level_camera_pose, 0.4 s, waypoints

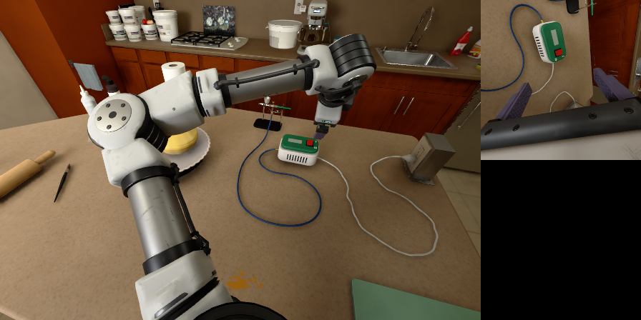R 215 281 489, 19 77 61, 22 -64 74, 105. Base. Head 0 42. Camera 1479, 0 67 74, 100 0 0
R554570372519577561522436574105 B500500500 E500500

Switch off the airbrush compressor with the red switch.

R554570372518577562521436574110
